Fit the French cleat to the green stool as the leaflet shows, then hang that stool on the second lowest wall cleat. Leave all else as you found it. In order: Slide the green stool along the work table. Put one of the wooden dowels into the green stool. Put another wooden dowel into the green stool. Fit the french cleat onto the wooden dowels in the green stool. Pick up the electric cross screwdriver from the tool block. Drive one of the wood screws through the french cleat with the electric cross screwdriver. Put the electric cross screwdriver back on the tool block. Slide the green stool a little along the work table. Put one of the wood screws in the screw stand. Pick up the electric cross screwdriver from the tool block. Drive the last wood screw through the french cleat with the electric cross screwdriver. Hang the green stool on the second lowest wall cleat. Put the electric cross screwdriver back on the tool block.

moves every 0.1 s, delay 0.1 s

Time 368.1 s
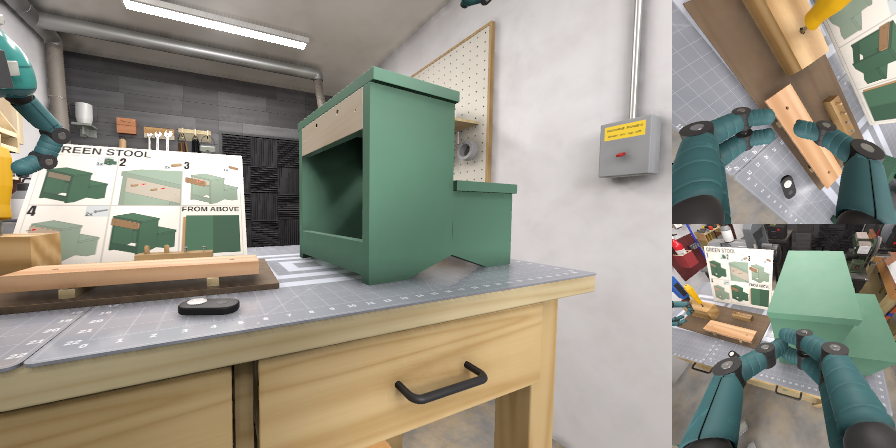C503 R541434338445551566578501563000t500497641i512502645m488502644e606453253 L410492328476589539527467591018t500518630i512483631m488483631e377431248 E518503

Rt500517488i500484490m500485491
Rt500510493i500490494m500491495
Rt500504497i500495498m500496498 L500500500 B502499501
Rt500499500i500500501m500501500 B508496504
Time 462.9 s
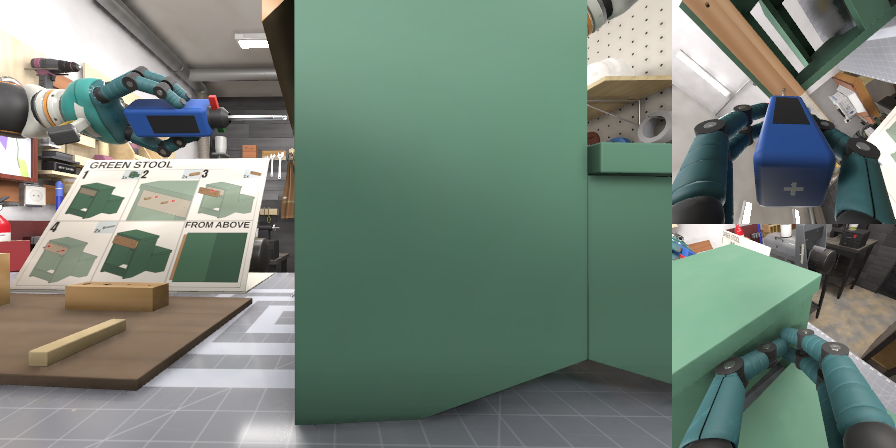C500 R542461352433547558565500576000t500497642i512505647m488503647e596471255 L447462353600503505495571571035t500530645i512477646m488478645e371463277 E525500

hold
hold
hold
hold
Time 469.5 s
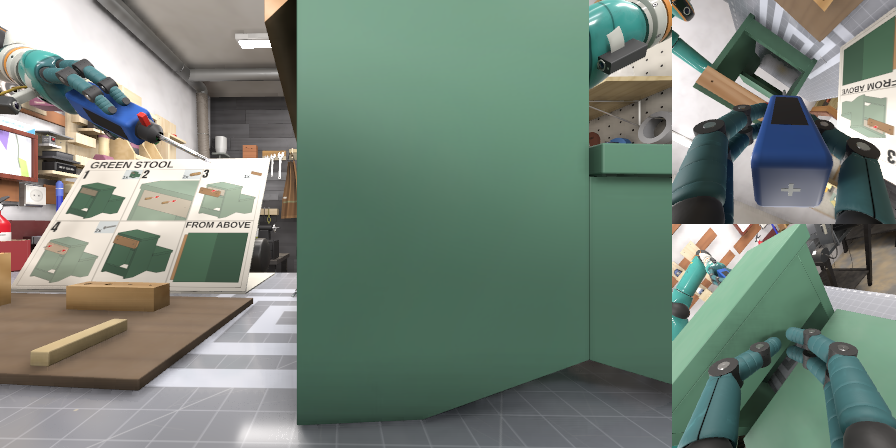C500 R550463338414539533551558563005t500488645i512510646m488510646e601475253 L422461354585553493480543588036t500529645i512477646m488477646e386446286 E525500

R501501492486499511500 L484498503508504517500
R500501495486499511500 L483499502508504517500
R500501497485498511500 L481498502508504516500
R500500498485498511500t500495500i500505500m500505500 L479499501508503517500
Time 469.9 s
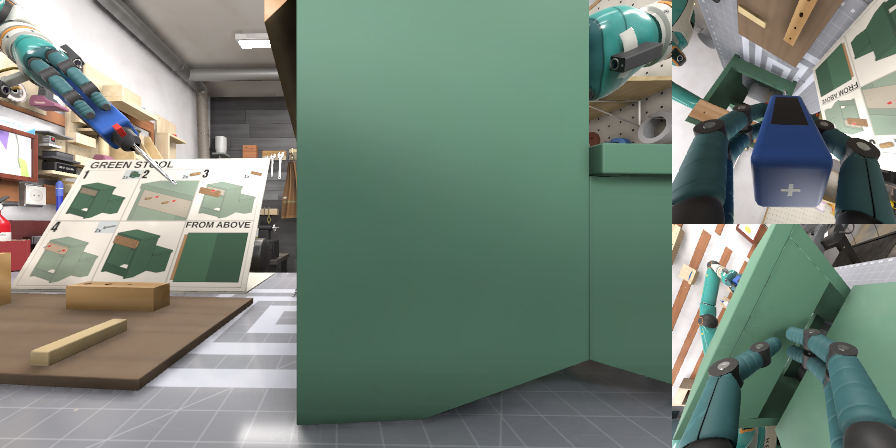C500 R551463336408530524538579549005t500488645i512510646m488510646e599477254 L414461356569573496477526594036t500529645i512477646m488477646e393441289 E525500

R500500499485498511500t500487500i500513500m500513500 L478498500508503517500
R500501499485498511500t500480500i500521500m500521500 L476497499508504517500
R500501499485498511500t500475500i500526500m500526500 L474497498507504517500
R501500499485498510500t500473500i500528500m500528500 L471497497507503517500
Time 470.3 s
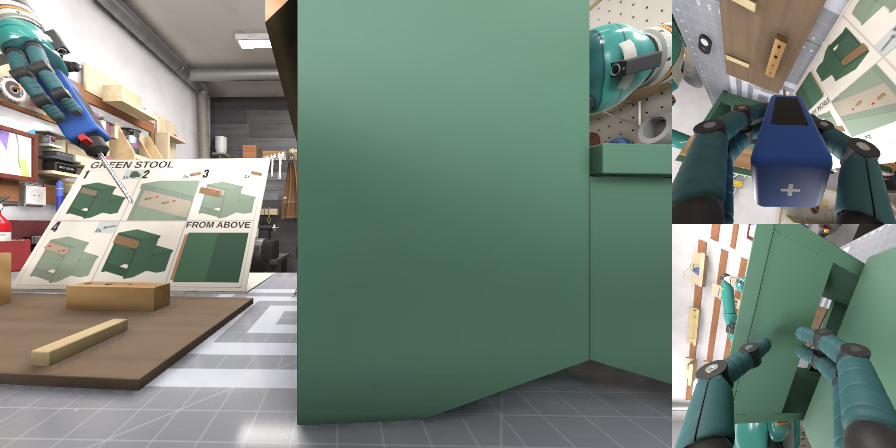C500 R551463335403519516524592532034t500473646i512525647m488525646e596478256 L404461356550587502477511597036t500529645i512477646m488477646e394438288 E525500

R500500499485498510500t500472500i500528500m500528500 L468496495507503517500
R500500498486498510500t500475500i500528500m500528500 L465496493507504517500
R500501497488498509500t500472500i500527500m500528500 L461495492506504517500
R501501497490498507500t500480499i500516500 L458494490505504517500
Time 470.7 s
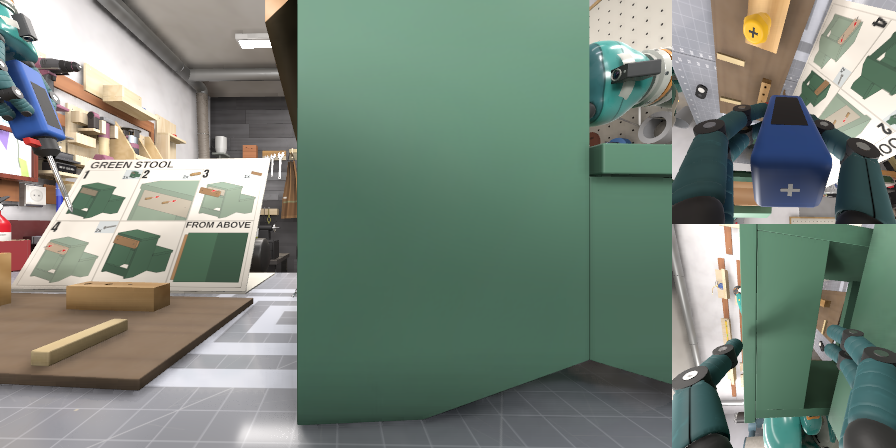C500 R551463334401506510507599510111t500436647i512564647m488564647e593480258 L386459353524597511482493598036t500529645i512476646m488477646e391435282 E525500

R501501497493498505500i500510499m500510499 L456493487503505517500
R500500498495499503500t500497499 L454493485501506516500
R500500499497500502500 L452496482499507514500
R500500499498500501500 L455502481496508511500
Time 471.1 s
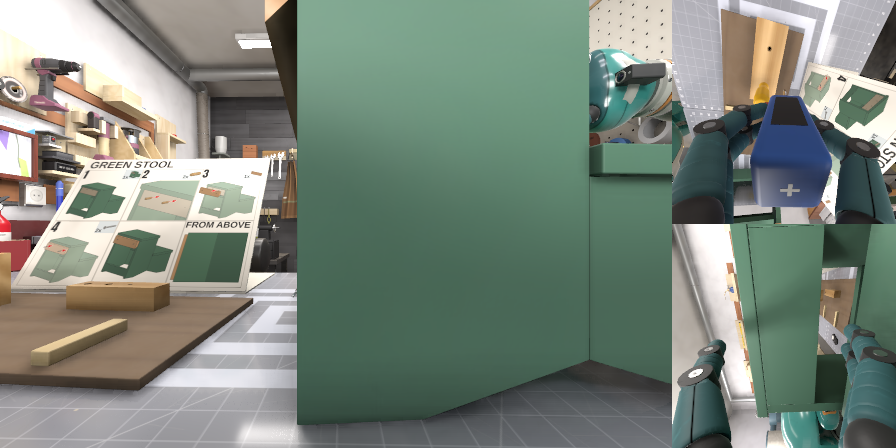C500 R551463333400501508501600501126t500424645i512574647m488574647e593482258 L365456346501599512493488599036t500529645i512476646m488477646e388434278 E525500

L468511485494508506500
L482518491493508503500
L489518495494506501500
L494513496496504501500
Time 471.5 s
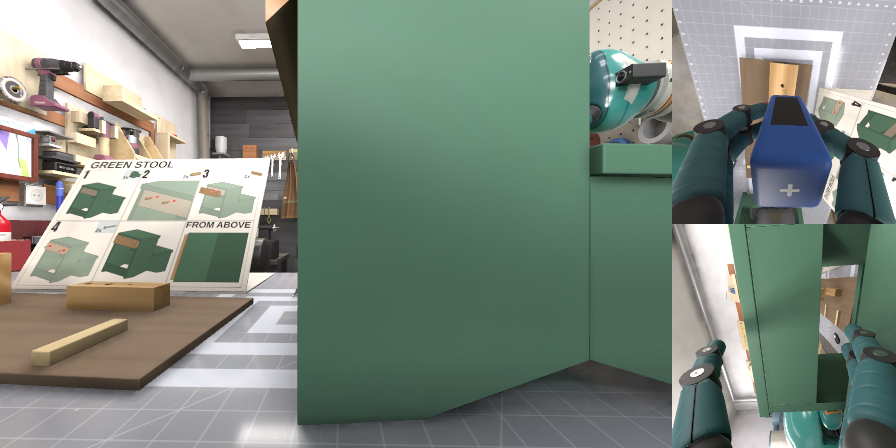C500 R551463333400500508500600500126t500424645i512574647m488574647e593482258 L354463341496600503505497600036t500529645i512476646m488477646e386437280 E525500

L497508497497503501500
L498504498
hold
L500499500
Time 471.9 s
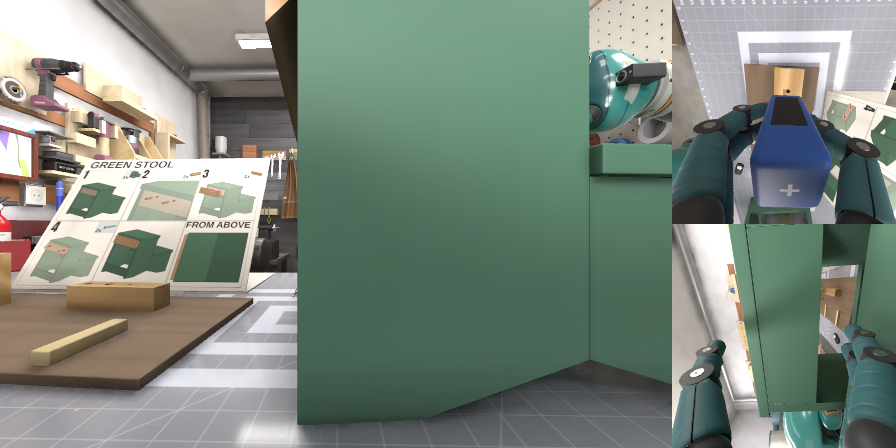C500 R551463333400501507501600500126t500424645i512574647m488574647e593482258 L353466341495600500508500600036t500529645i512476646m488477646e385438279 E525500

Lm500529488
hold
R500500500
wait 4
L502499499
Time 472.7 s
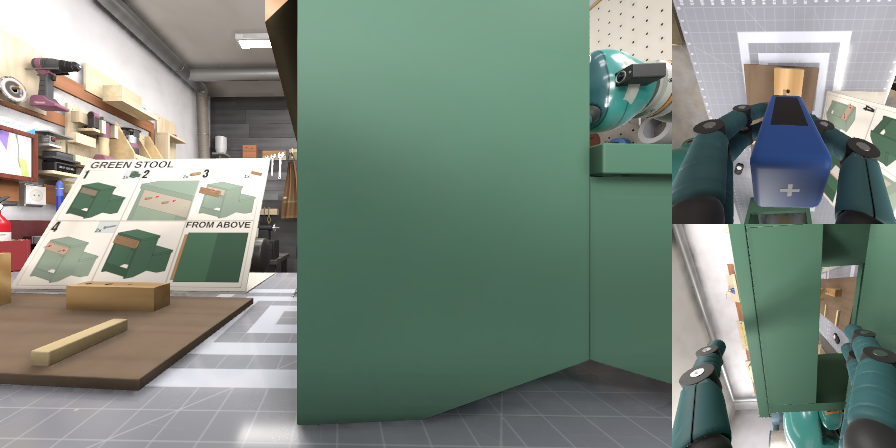C500 R551463333400501507501600500126t500424645i512574647m488574647e593482258 L353466341495600500508500600036t500529645i512476646m488477646e385438280 E525500

L502499499500501500500
hold
hold
L500502501500499499500
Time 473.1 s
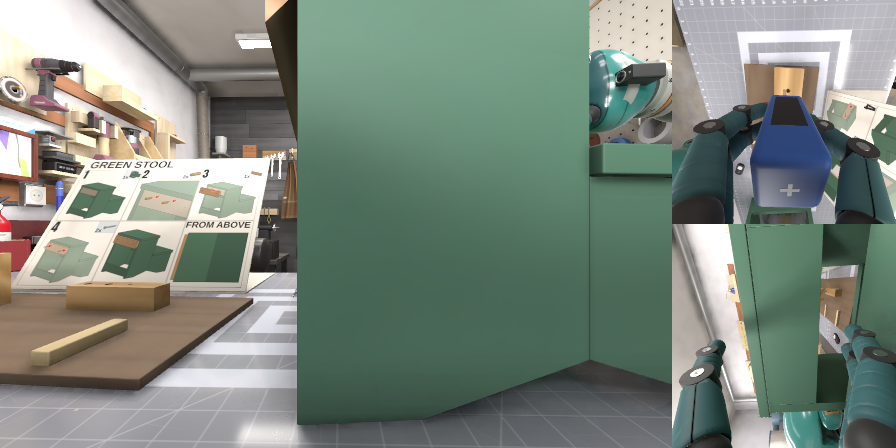C500 R551463333400501507501600500126t500424645i512574647m488574647e593482258 L353466341495600500508500600036t500529645i512476646m488477646e385438279 E525500

L500505503500498497500
L501506504500498497500
L501506503500499498500
L501505502
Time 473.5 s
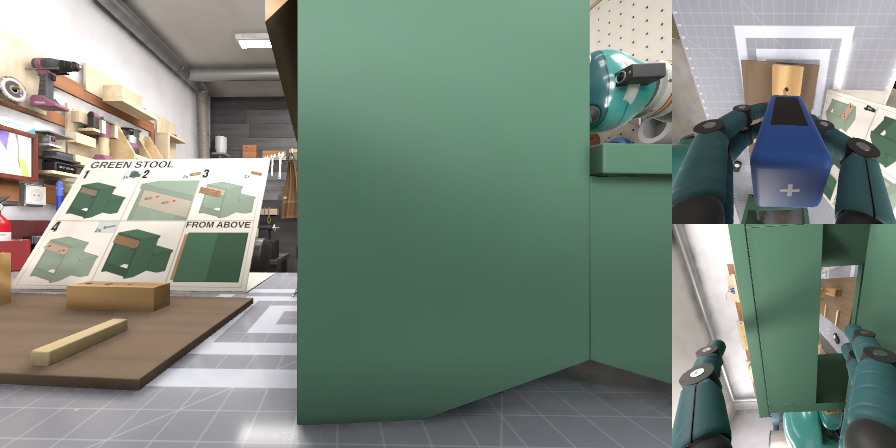C500 R551463333400501507501600500126t500424645i512574647m488574647e593482258 L353469342499600500506500600036t500529645i512476646m488477646e386440281 E525500

L501505501501500499500
L501505500
L500504500
L500504500
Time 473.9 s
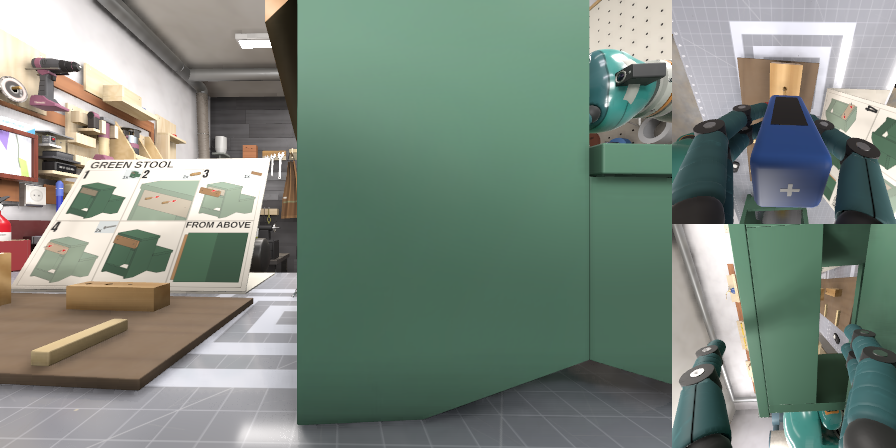C500 R551463333400501507501600500126t500424645i512574647m488574647e593482258 L353471343500600501506499600036t500529645i512476646m488477646e384441280 E525500

L501505500
L502507500
L501509500e495500494
L501510500e497498495
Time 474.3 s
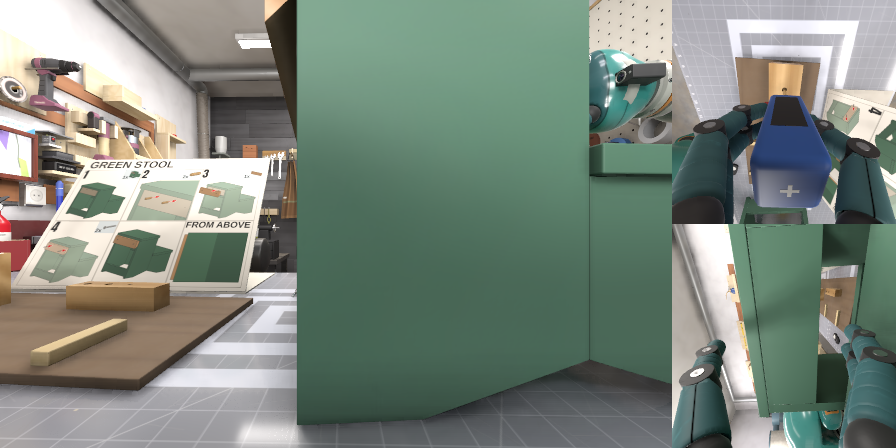C500 R551463333400500508500600500126t500424645i512574647m488574647e593482258 L353475343500600501506499600036t500529645i512476646m488477646e381442278 E525500

L502510500e497498494
L502512500
L501512500
L501514500
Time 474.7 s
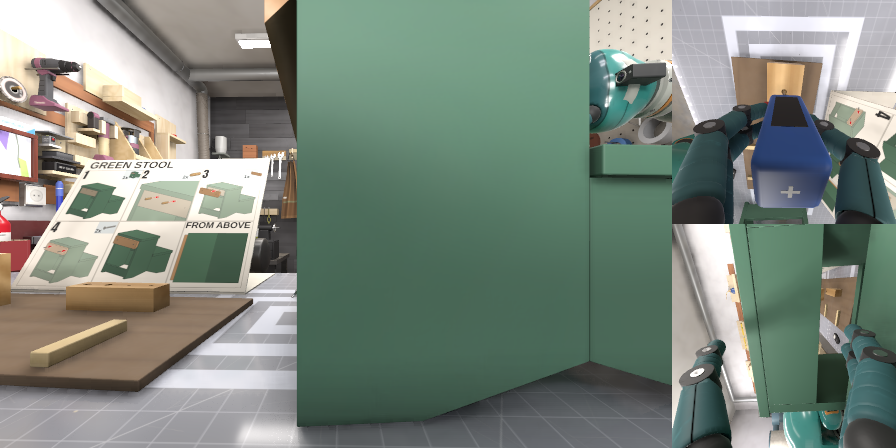C500 R551463333400501507501600500126t500424645i512574647m488574647e593482258 L353480342500600501506499600036t500529645i512476646m488477646e380442276 E525500

L501514500
L501511500
L501507500
L501503500
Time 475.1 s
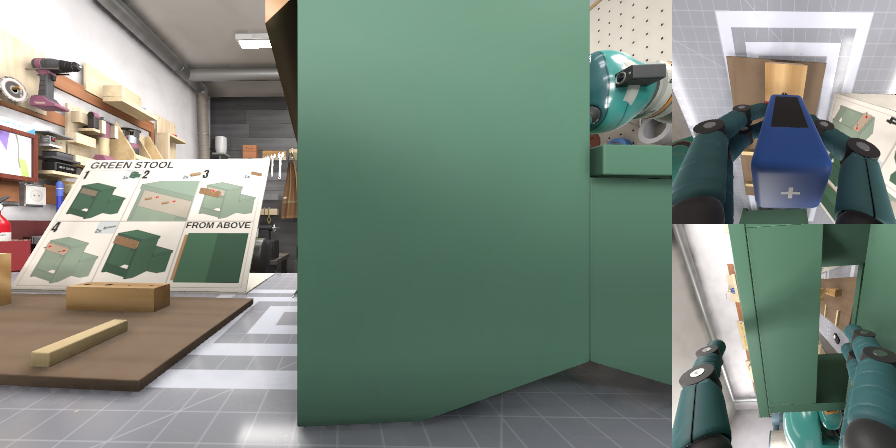C500 R551463333400500507501600500126t500424645i512574647m488574647e593482258 L353486343500600501506499600036t500529645i512476646m488477646e379441274 E525500

hold
hold
L500500500t500471489i500523492m500523491
Lt500490498i500508498m500508498
Lt500501500i500499500m500499500
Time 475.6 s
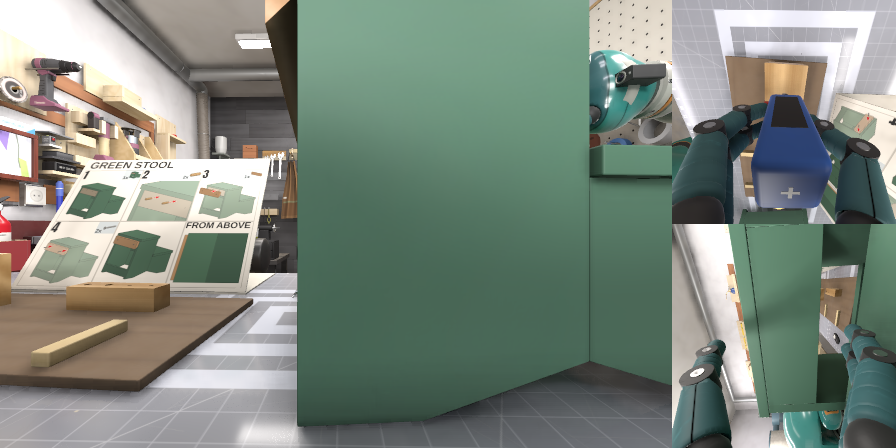C500 R551463333400501507501600500126t500424645i512574647m488574647e593482258 L353487343500600501505499600036t500529645i512476646m488476646e379441273 E525500

Lt500502500i500498500m500498500
Lt500503500i500497500m500497500
Lt500503500i500496500m500496500
Lt500509500i500489500m500489500
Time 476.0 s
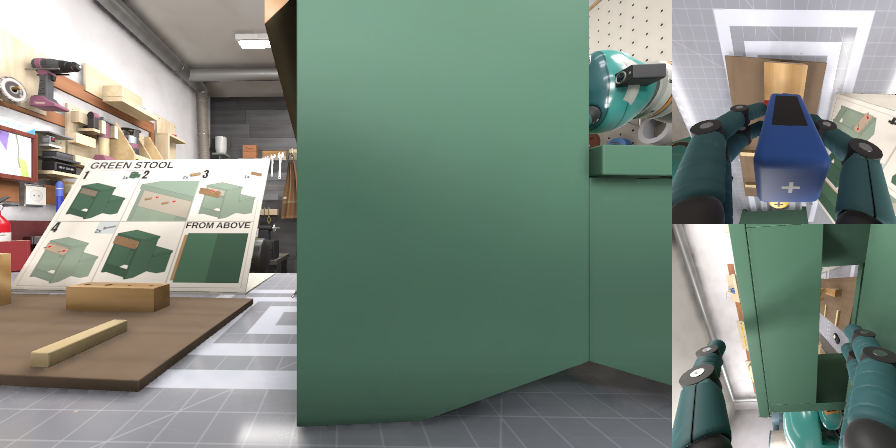C500 R551463333400500507500600500126t500424645i512574647m488574647e593482258 L353486343500600501506499600042t500532645i512473646m488473646e379441273 E525500

Lt500507500
Lt500504500
hold
L500497500
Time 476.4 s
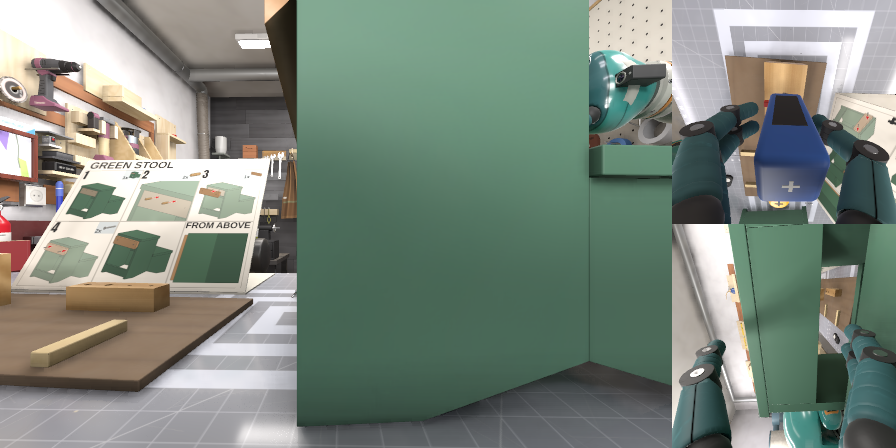C500 R551463333400500508500600500126t500424645i512574647m488574647e593482258 L353486343500600501506499600059t500539645i512463646m488463646e379441273 E525500

L500484500501501501500
L500470500503500503500
L500463499503500503500
L499462499503500503500
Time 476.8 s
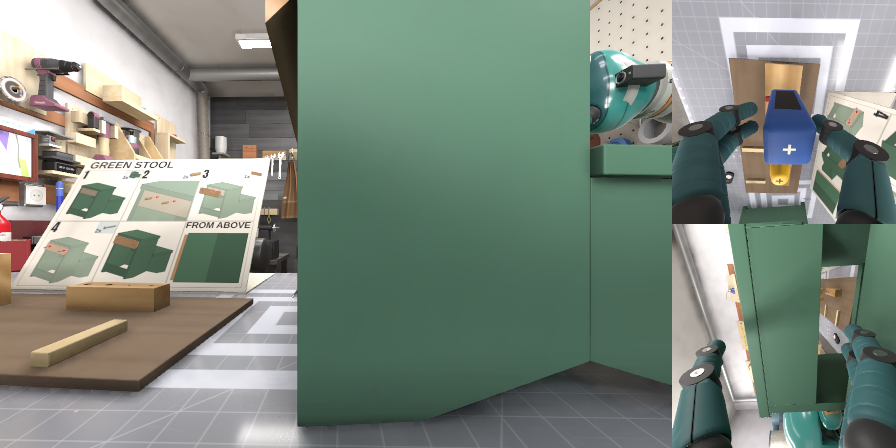C500 R551463333400500507500600500126t500424645i512574647m488574647e593482258 L354475342497600504506496600059t500539645i512463646m488463646e381439274 E525500

L498463500504500503500
L498466500503500502500
L499479499502500501500
L500494500
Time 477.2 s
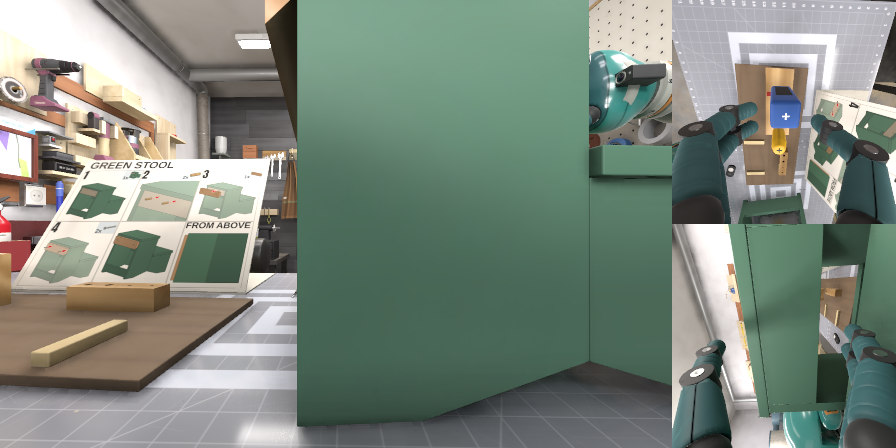C500 R551463333400500507500600500126t500424645i512574647m488574647e593482258 L353462342494599508507492599059t500539645i512463646m488463646e385436276 E525500

hold
L500500500
hold
Lm500499500
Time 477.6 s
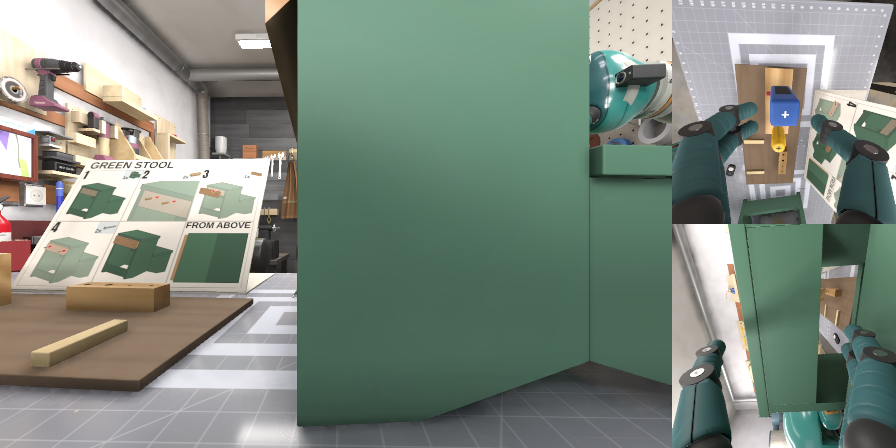C500 R551463333400500507500600500126t500424645i512574647m488574647e593482258 L353461342494599509507491599059t500539645i512463646m488463646e385435276 E525500

Lt500505502i500494502m500494502
Lt500516503i500482503m500482503
Lt500526503i500473502m500471502
Lt500529499i500474499m500472499
Li500479497m500480497
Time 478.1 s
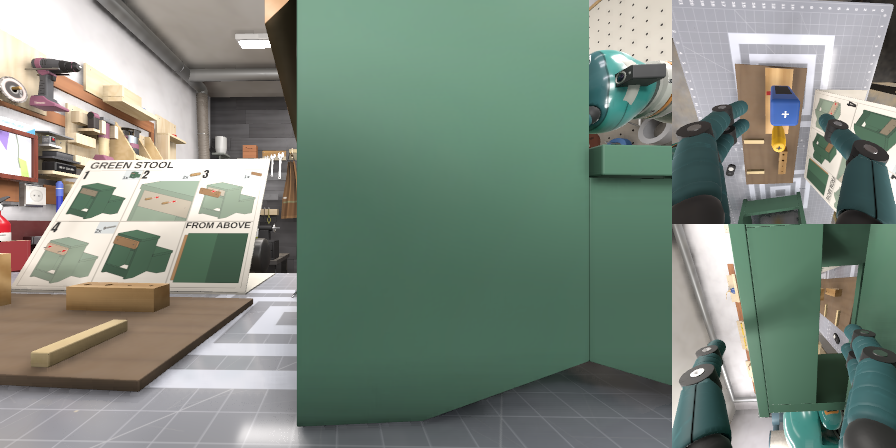C500 R551463333400500507500600500126t500424645i512574647m488574647e593482258 L353461342494599509507491599101t500559649i512442649m488441650e385435276 E525500

Lt500511497
hold
hold
R491498499500500501500 L503487500502507502500t500496500i500504500m500504500
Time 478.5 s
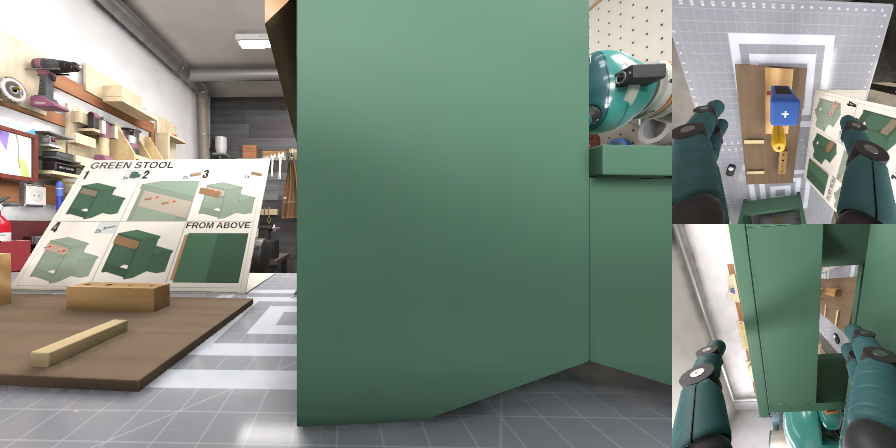C500 R551463333400500507500600500126t500424645i512574647m488574647e593482258 L353461342494599509507491599126t500574646i512427647m488427647e385435276 E525500

R482497498 L508475499504514503500t500488500i500512500m500512500
R479498497 L516475498505517503500i500512500
R479499497 L522484497504517502500t500490499i500511499m500510499
R478500498 L528493496504517502500t500493499i500511499m500510499
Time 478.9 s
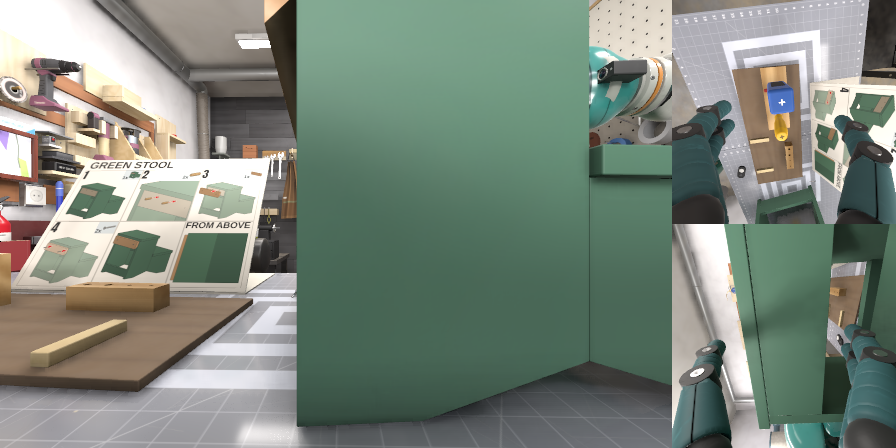C500 R543462332400500507500600500126t500424645i512574647m488574647e594486257 L358452342492598516527487595108t500563646i512438647m488438647e385431271 E525500

R477500499 L534501496504518502500t500494500i500512500m500511500
R477500499 L537508496503518501500t500495500i500513500m500512500
R479500499 L540514496502518500500t500494500i500513495m500513497
R487500499 L541521498502518499500t500492500i500512491m500512493
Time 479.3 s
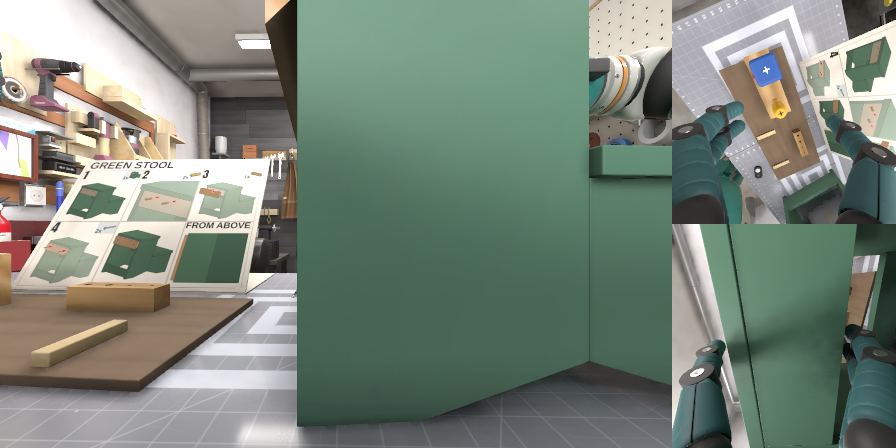C500 R533462332400500507500600500126t500424645i512574647m488574647e593489257 L373454340495597523552483584087t500556646i512453646m488451646e380431260 E525500

Rt500505500i500496500m500496500 L541526499501518499500t500491500i500514485m500513486
Rt500501500i500495500m500499500 L540529501501518499500t500491498i500512489m500512487
Ri500495500 L539531503501517498500t500491494i500511493m500511491
Ri500496500 L538533505500517498500t500491491i500510498m500510497
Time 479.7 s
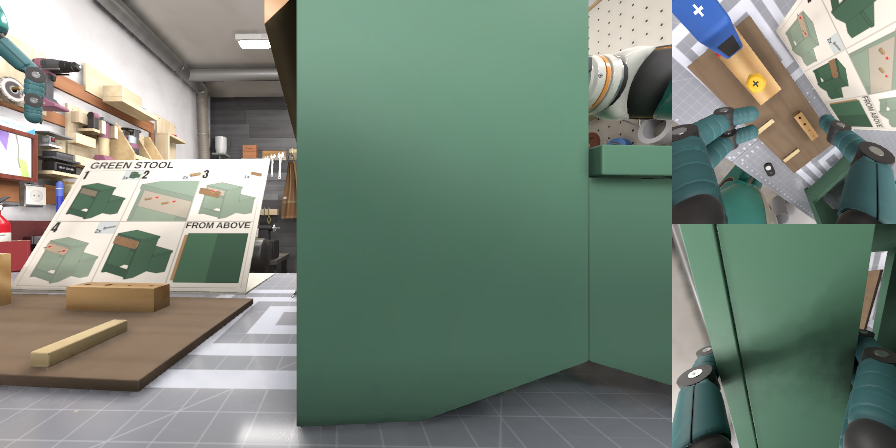C500 R531462331400500508500600500126t500427645i512569647m488572647e593490257 L391466340502597525572482567059t500545645i512470632m488469633e377434257 E525500

Ri500496500 L537533507500518498500t500489487i500512499m500510499
Ri500496499 L537531509500518498500t500489489i500505500m500511500
Ri500496499 L538529510500518499500t500491493i500505500m500505500
Ri500495500 L540526510501518500500t500493497i500504500m500505500
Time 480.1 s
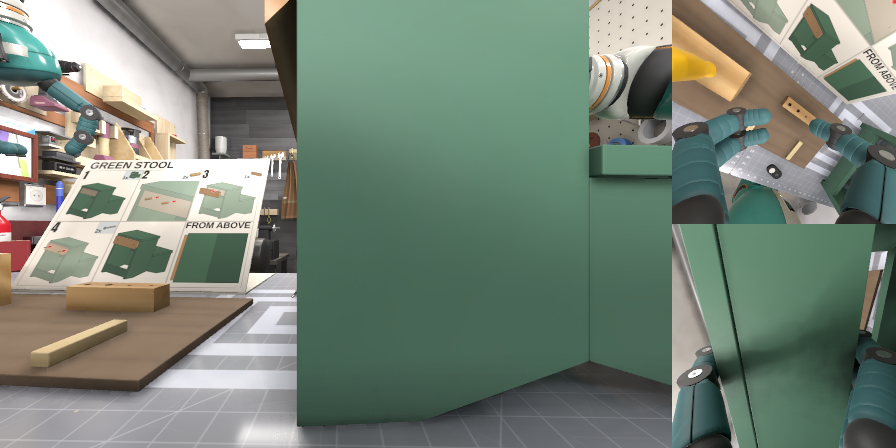C500 R531462331400500508500600500126t500425645i512564647m488574646e593490257 L408481344510597523587480545035t500532631i512480631m488480631e376439264 E525500

Ri500494500 L541522510502517501500t500494500
Ri500494500 L545516509502517503500t500494500
Ri500494500 L548512508502517505500t500493500
Rt500501500i500499500m500499500 L549510507503516507500t500494500
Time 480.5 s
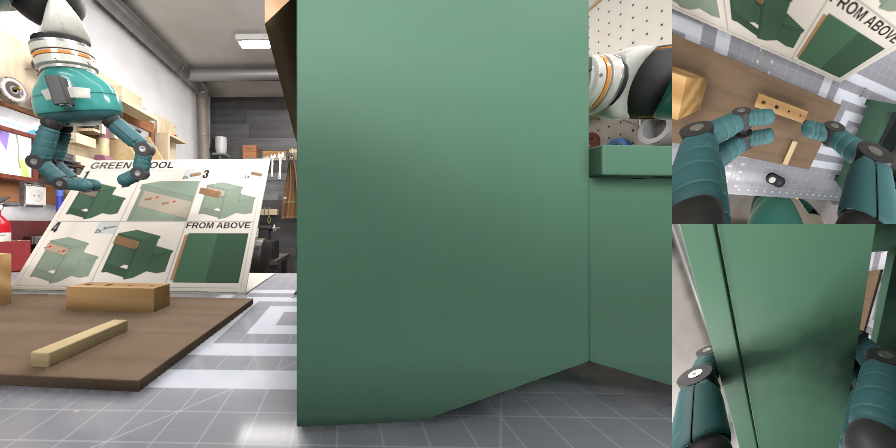C500 R531462331400500508500600500123t500425645i512558646m488574646e593490257 L427490348512597522597484519024t500524630i512484631m488483631e377454282 E525500

Rt500517505i500489502m500487504 L548508506504514508500t500495500
Rt500534506i500477501m500474506 L541506504503511507500t500499499i500501499m500501499
Rt500545503i500467498m500465505 L532506502502509507500t500497498i500503498m500504498
Ri500468497m500469503 L522506501502507505500t500499500i500501500m500501500
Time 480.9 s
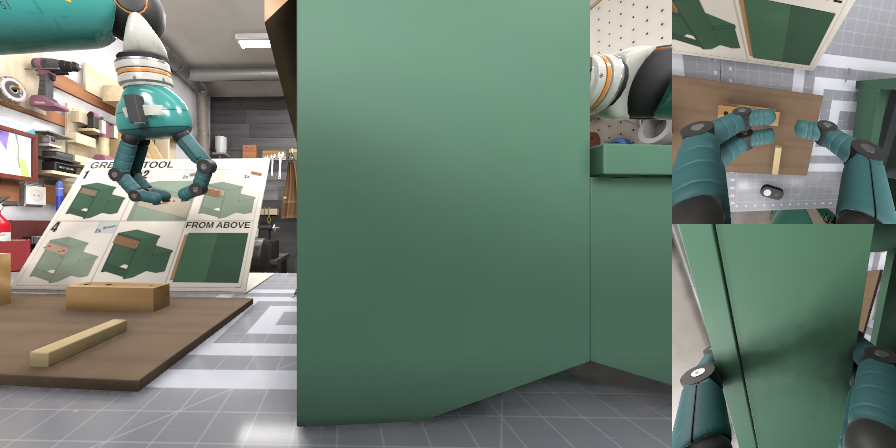C500 R531462331400500508500600500101t500440649i512551647m488564649e593490257 L446494351506597523600494499018t500519629i512484630m488484630e388469301 E525500

Rt500531501i500469498m500472503 L516505501501505504500t500497499i500502499m500502499e513500511
Rt500531501m500477503 L510503500t500499501i500498501m500498501e507495505
Rt500532501i500472499m500479503 L506501500501501501500e503497502
Le501497500
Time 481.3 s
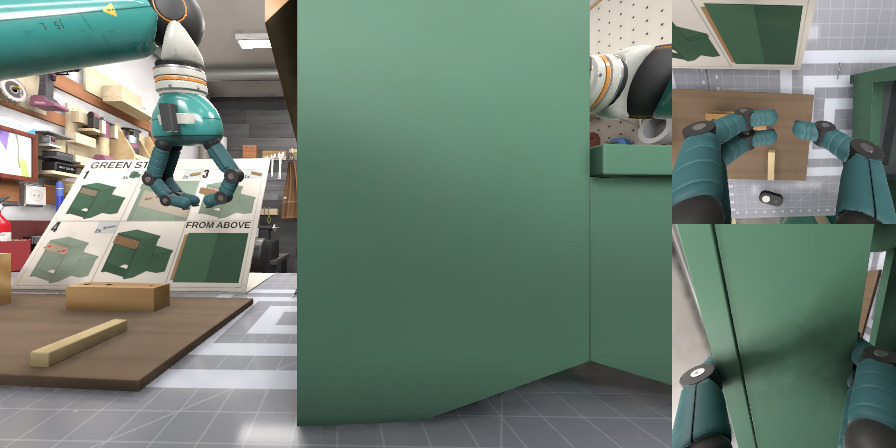C500 R531463332400500507500600500094t500442649i512548645m488557649e593489257 L452495351502597524600500493014t500517629i512486630m488486630e392468304 E525500

L501500500500501500500
hold
hold
R501498500
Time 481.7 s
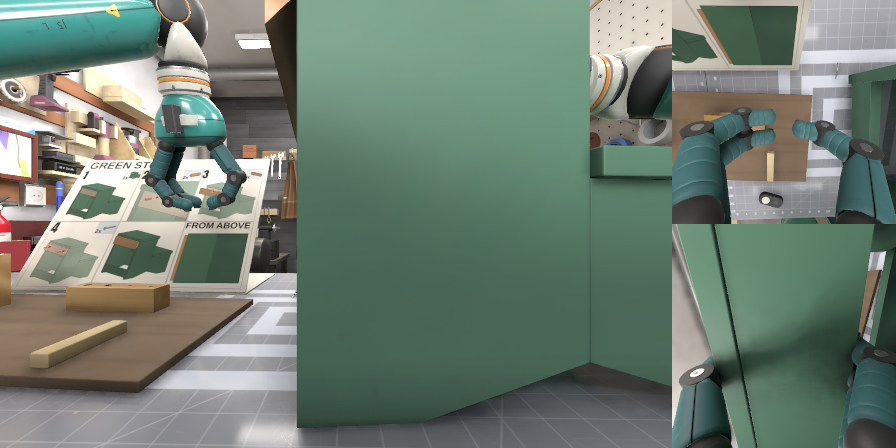C500 R531463331400501507500600500094t500441649i512548645m488557649e593489257 L453496351502597525600500492016t500517629i512484630m488484631e392468304 E525500

R502496499 L501501500
R506496498 L508506505498500500500
R512496496 L517511511495501500500e519506515
R518496494 L521513513494501501500e522504516
R521496493500501501500 L522513512495501501500e523504515
